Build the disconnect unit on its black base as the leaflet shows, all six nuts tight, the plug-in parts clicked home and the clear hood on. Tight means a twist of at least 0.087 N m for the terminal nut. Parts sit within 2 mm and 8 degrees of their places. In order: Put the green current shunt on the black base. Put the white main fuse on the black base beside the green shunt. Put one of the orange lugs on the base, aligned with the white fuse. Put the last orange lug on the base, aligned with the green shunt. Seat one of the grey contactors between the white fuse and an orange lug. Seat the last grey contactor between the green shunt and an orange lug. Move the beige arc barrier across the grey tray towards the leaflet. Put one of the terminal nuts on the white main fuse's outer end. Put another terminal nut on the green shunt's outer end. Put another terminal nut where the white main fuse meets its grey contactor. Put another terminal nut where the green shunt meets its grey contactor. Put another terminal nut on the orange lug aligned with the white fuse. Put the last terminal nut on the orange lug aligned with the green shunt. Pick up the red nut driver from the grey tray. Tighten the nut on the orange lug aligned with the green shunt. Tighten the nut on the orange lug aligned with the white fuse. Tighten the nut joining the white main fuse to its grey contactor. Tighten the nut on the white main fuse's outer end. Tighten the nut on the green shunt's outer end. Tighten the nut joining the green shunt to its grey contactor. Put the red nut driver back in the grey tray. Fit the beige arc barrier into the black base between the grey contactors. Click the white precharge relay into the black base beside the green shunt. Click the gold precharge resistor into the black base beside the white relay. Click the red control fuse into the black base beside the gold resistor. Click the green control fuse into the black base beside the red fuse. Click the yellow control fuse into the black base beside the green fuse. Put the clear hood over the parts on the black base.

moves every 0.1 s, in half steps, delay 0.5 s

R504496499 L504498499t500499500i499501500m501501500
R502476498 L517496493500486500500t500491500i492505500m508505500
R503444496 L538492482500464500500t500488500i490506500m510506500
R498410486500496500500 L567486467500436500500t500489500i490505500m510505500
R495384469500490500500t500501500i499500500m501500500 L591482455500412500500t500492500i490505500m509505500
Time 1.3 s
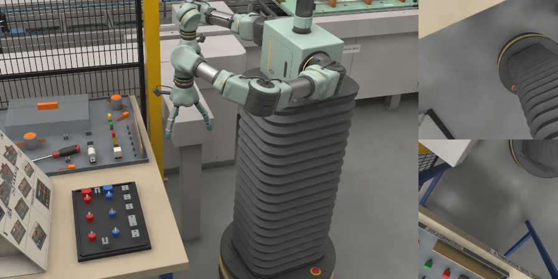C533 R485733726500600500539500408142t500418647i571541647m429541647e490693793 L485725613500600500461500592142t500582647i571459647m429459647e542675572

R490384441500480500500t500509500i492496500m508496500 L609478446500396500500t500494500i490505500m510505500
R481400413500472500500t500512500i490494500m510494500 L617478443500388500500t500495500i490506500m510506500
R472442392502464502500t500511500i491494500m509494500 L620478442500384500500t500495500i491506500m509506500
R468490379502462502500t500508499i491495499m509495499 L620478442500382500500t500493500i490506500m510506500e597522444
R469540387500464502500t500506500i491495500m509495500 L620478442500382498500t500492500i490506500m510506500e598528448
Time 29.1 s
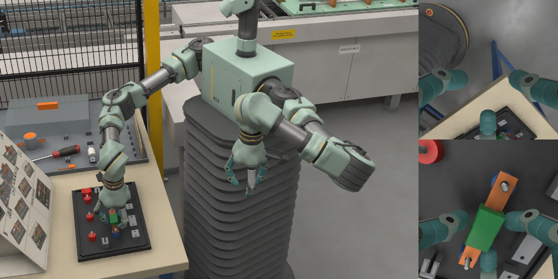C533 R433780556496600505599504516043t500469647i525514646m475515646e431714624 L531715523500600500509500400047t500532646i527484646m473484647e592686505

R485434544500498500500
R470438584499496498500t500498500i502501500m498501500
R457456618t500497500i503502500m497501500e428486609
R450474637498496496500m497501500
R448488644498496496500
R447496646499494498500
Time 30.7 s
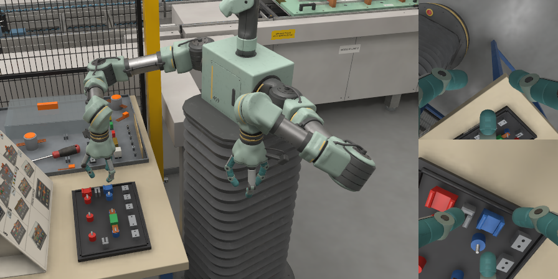C533 R414769608498600502598502522054t500465647i530518647m470517646e410707680 L531715523500600500509500400047t500532646i527484646m473484647e592686505

R455514625
R464522601499496498500
R478522567
R488512536
hold
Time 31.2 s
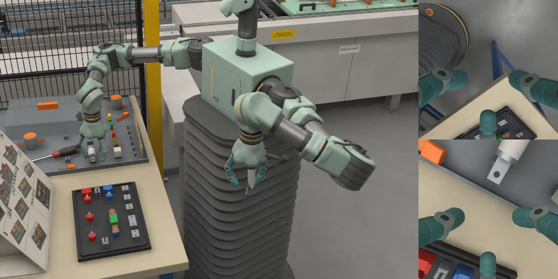C533 R403769636499600501597501525054t500465647i530518647m470517646e413704708 L531715523500600500509500400047t500532646i527484646m473484647e592686505

hold
hold
hold
hold
hold
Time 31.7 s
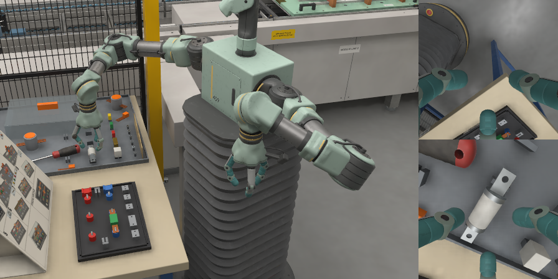C533 R397773652500600500596500527054t500465647i530518647m470517646e418704719 L530715523500600500509500400047t500532646i527484646m473484647e592686505

R502498499
hold
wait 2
R505518502
R507540501
R507556501
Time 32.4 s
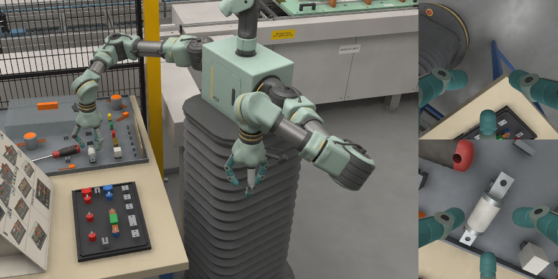C533 R397773652500600500596500527054t500465647i530518647m470517646e418704719 L530715523500600500509500400047t500532646i527484646m473484647e592686505

R504554500
R503538501
hold
hold
hold
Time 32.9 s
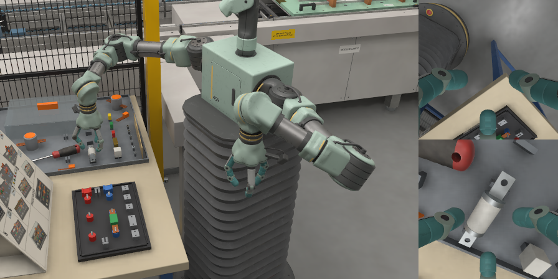C533 R398776652500600500596500527054t500465647i530518647m470517646e418706719 L530715523500600500509500400047t500532646i527484646m473484647e592686505

hold
Rt500505500i496498500m504498500
hold
Rt500505500i496498500m504498500
Rt500505500i496497500m504498500
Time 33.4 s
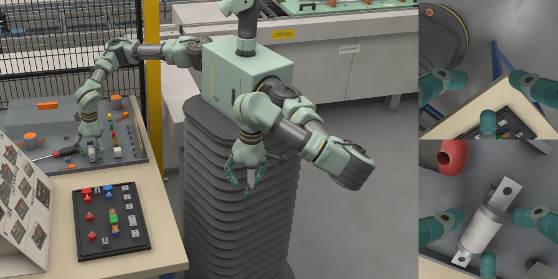C533 R398783652500600500596500527054t500465647i530518647m470517646e418709718 L530715523500600500509500400047t500532646i527484646m473484647e592686505

Rt500505500i496497500m504498500
Rt500501500i496497500m504498500
Ri496497500m504498500
Ri495497500m500499500
Ri495497500m499500500
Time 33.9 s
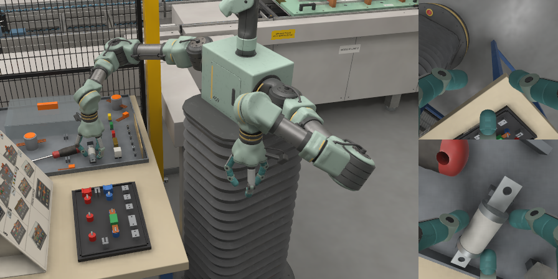C533 R398783652500600500596500527043t500471647i526515647m474515646e418709718 L530715523500600500509500400047t500532646i527484646m473484647e592686505

Ri495497500
Ri494496500
Ri494496499
Ri494496499
Rt500504499i496497498m503498499
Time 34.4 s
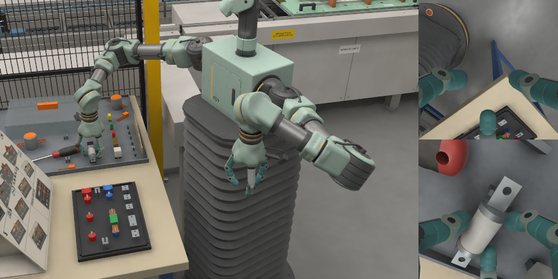C533 R398783652500600500596500527038t500471647i522513647m477514647e418709718 L530715523500600500509500400047t500532646i527484646m473484647e592686505

Rt500508497i493495496m507496497
Rt500511496i490493494m511494496
R502494499t500511496i491492494m509494496
R503472497t500510497i491492495m507495497
R504448485m504496498
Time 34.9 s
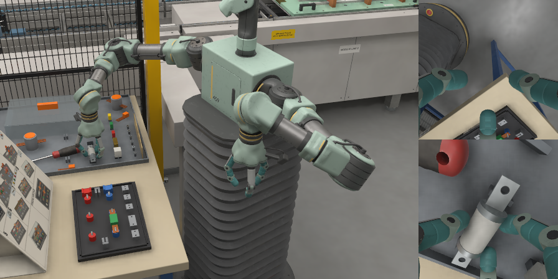C533 R398783652500600500596500527035t500471647i516511648m476514647e418709718 L530715523500600500509500400047t500532646i527484646m473484647e592686505

R510434454
R515438416500502500500
R523454385 L503498501
R524468369i495491496
R526478363
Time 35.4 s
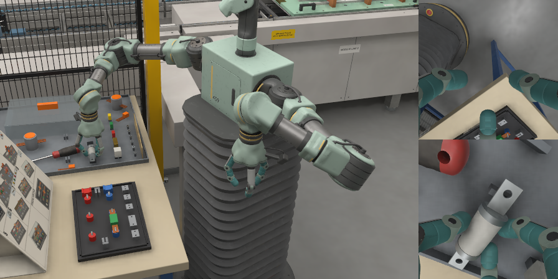C533 R398780651500600500596500527026t500473647i512511645m484511644e418708718 L530715523500600500509500400047t500532646i527484646m473484647e592686505

R527484361
R527486361
R530488362498502501500
R528488362i495490496m502497499
R528488362
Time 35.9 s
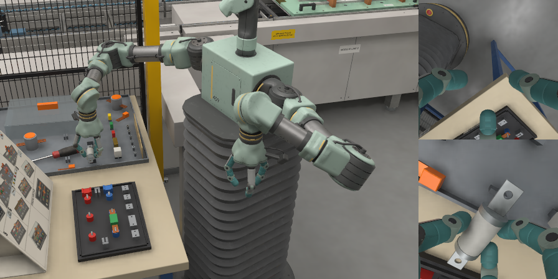C533 R402771631500600501597500526025t500473647i511511645m484510644e412707700 L530715523500600500509500400047t500532646i527484646m473484647e592686505

R528488362
R528488362
R528488362500502500500t500510496i496490496m502496499
R526488363
R526488363
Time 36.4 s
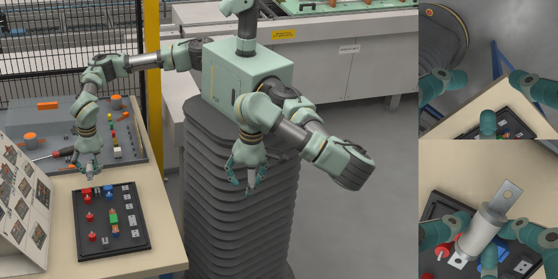C533 R407769603500600500597500525025t500473647i512511645m484510644e410707674 L531715523500600500509500400047t500532646i527484646m473484647e592686505

R526492363
R526502368
R526516378
R520536412
R514548448i497490497m500496499
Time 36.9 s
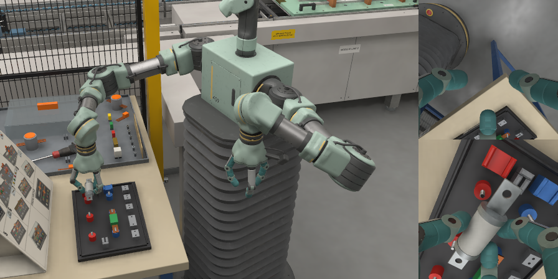C533 R411768578501600501597499524025t500472647i512510645m485510644e414706651 L531715522500600500509500400047t500532646i527484646m473484647e592686505

R504542480
hold
hold
hold
hold
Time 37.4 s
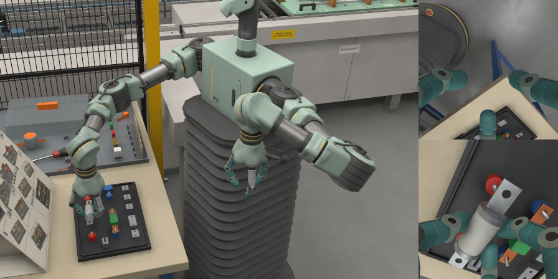C533 R416772553501600501597499524025t500472647i512510645m485510644e431707622 L531716522500600500509500400047t500532646i527484646m473484647e592686505

R503496503
hold
hold
hold
R501496506
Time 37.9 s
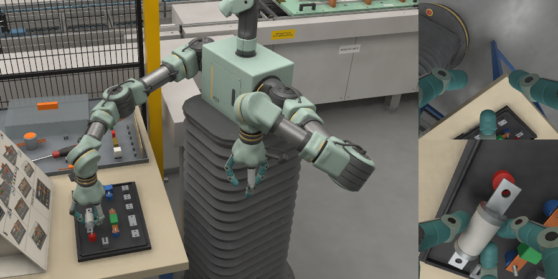C533 R416776552500600500597500524025t500472647i512510645m484510644e432708621 L531715523500600500509500400047t500532646i527484646m473484647e592686505

hold
hold
Rt500511496i497490497m499496500
hold
hold
R502496505
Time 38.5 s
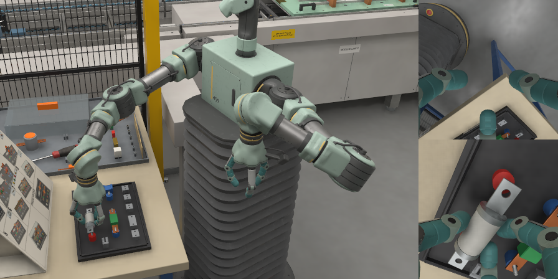C533 R416776552500600500597500524025t500472647i512510645m484510644e432709621 L531715523500600500509500400047t500532646i527484646m473484647e592686505

R503496507499496503500
R503496507499494503500
R501496508498492505500
R501498508
R502502505499496503500
R502508505
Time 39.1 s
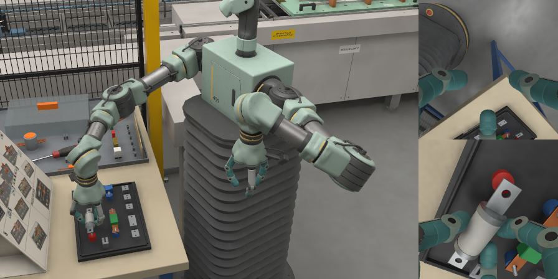C533 R416776552500600500597500524025t500472647i512510645m484510644e432709621 L531715523500600500509500400047t500532646i527484646m473484647e592686505

R502510504
R502510504
R502510504
R502510504
R502512504
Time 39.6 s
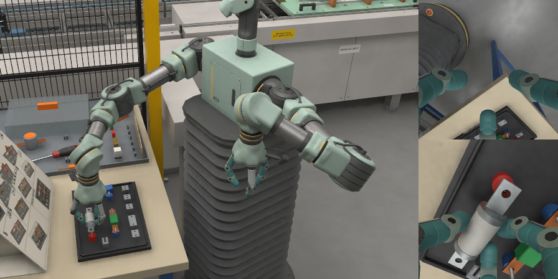C533 R416776553498600500596502528025t500472647i512510645m484510644e431709623 L531715523500600500509500400047t500532646i527484646m473484647e592686505

R502512504t500512496m499495499
R502512504
R502508504
hold
hold
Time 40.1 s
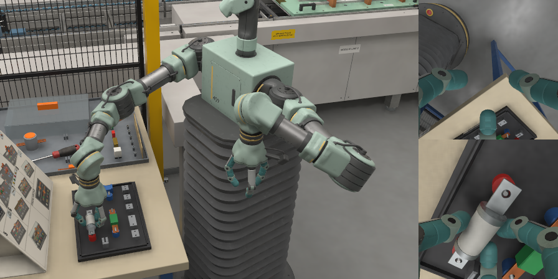C533 R416779553498600500596502528025t500472647i512510645m484510644e431711622 L531715522500600500509500400047t500532646i527484646m473484647e592686505

hold
Rt500506498i499495499m499498500
Rt500501500i500500501m501500500
Rt500498500i501501500m499501500
Rt500497500i503501500m497501500
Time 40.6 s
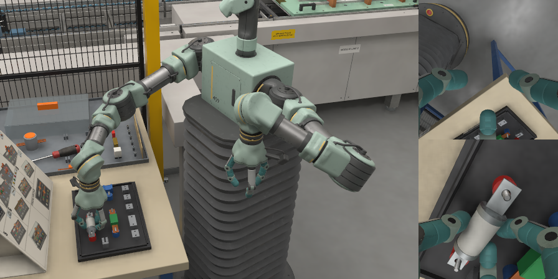C533 R416781553498600500596502528025t500472647i512510645m484509644e432712622 L531715523500600500509500400047t500532646i527484646m473484647e592686505

Rt500496500i504501499m496501500
Rt500493500i512505500m491504501
Rt500496500i514506501m491505502
Rt500500499i512504501
Rm495503501
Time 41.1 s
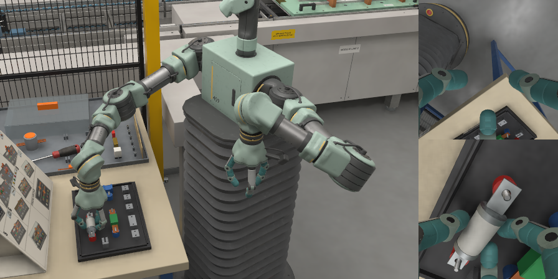C533 R416781553498600500596502528029t500470647i513511646m483511644e432712622 L531715523500600500509500400047t500532646i527484646m473484647e592686505

Rt500502500
R501482508
R501456513500502500500
R501438537498514501500
R502436578497530499500e436486582
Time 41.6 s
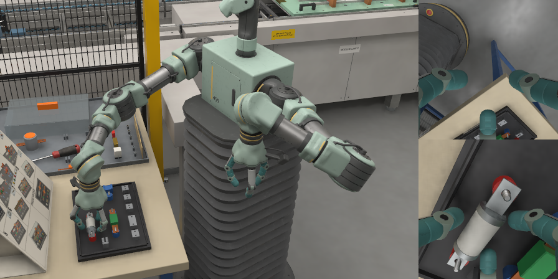C533 R416781553498600500596502528048t500466646i527516646m473515646e432712622 L531715523500600500509500400047t500532646i527484646m473484647e592686505

R502452617497548499500t500505500i496498500m504498500
R502470646499558498500
R504484654499562498500t500506500i496498500
R503492659501564497500t500505500i496498500m504498500
R505498658501566497500t500504500i496498500m503498500
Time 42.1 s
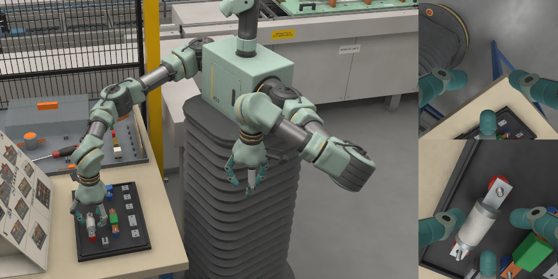C533 R416774557497600499597503523050t500467647i528516646m472516646e427708628 L531716522500600500509500400047t500532646i527484646m473484647e592686505

R505500658501566497500t500503500i497498500m503498500
R505500658499566498500t500504499i496497499m503498499
R503500659499564498500t500501500i499499500m502499500
R503500659499564498500
R502500657501564497500m500500501
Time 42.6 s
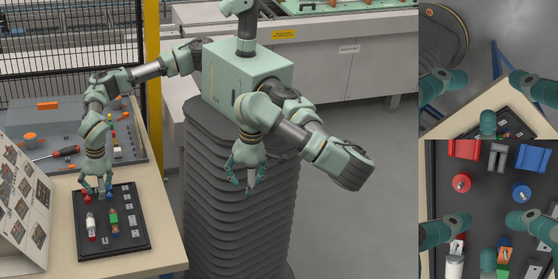C533 R417770586498600499598502482036t500475647i523513647m477514646e414712657 L531715523500600500509500400047t500532646i527484646m473484647e592686505

R504500656501564497500t500499500
R504498656502564499500
R504498656500564500500
R504498656500564500500
R503500657499564498500
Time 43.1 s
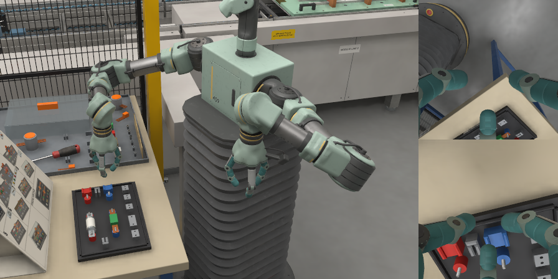C533 R417771616498600499581501442031t500477647i520512646m479512646e412716687 L531715523500600500509500400047t500532646i527484646m473484647e592686505

R503500657501564497500
R502498655501564497500
R504498654502564499500
R504498654500564500500
R504498656500566500500
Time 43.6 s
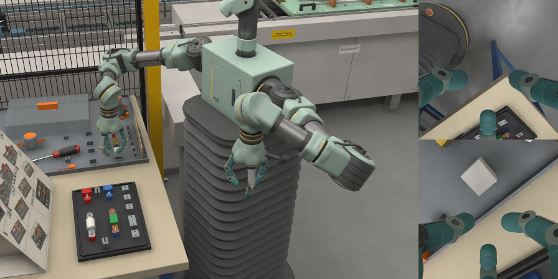C533 R418771646498600499549500413032t500476647i521512646m479512647e419715717 L531715523500600500509500400047t500532646i527484646m473484647e592686505

R504498656500566500500
R504496656500564500500
R504496654500564500500
R504496654500564500500
R505500651500564500500
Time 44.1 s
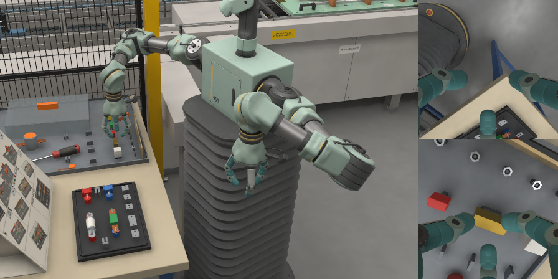C533 R418771677499600500507500400032t500476647i521512646m479512647e435703744 L530715523500600500509500400047t500532646i527484646m473484647e592686505

R505502651500564500500
R504510641500558500500
R503518619500550500500
R503522584500536500500
R502516549
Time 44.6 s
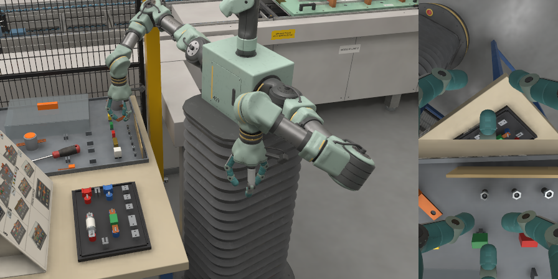C533 R419771707500600500463500407032t500476647i521512646m479512647e453678758 L530715523500600500509500400047t500532646i527484646m473484647e592686505

hold
hold
R503498501
hold
hold
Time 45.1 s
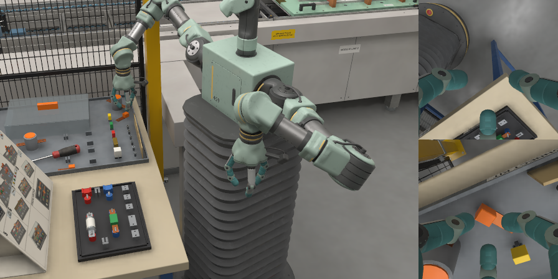C533 R419775729500600500436500423032t500476647i521512646m479512647e462670761 L530715523500600500509500400047t500532646i527484646m473484647e591686505

hold
R501498497
R503500497
hold
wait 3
R502514499
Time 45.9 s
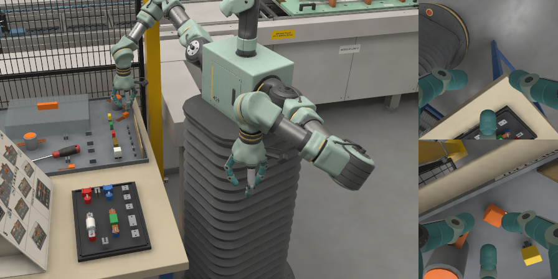C533 R419775729500600500435500424032t500476647i521512646m479512647e462670761 L530715523500600500509500400047t500532646i527484646m473484647e591686505

R502532499
R502544499
R501544502500502500500
R503532501
hold
hold
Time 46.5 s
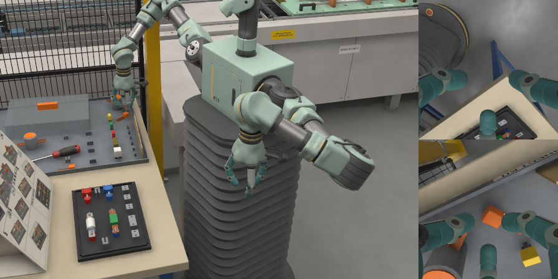C533 R419776729500600500435500424032t500476647i521512646m479512647e461671761 L530715523500600500509500400047t500532646i527484646m473484647e591686505

hold
hold
Rt500505500i496498500m505497500
hold
Rt500505500i496498500m505497500
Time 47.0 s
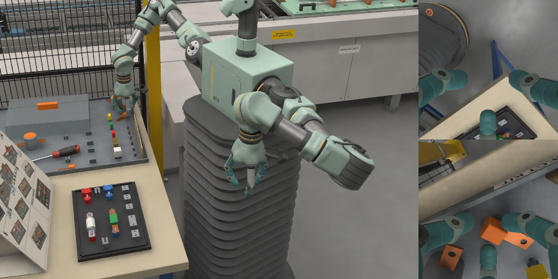C533 R419783729500600500435500424032t500476647i521512646m479512647e458675760 L530715523500600500509500400047t500532646i527484646m473484647e591686505

Rt500505500i496498500m505497500
Rt500505500i496498500m505497500
Rt500505500i499500500m501499500
Rt500505500
Rt500505500i500500499
Rt500505500
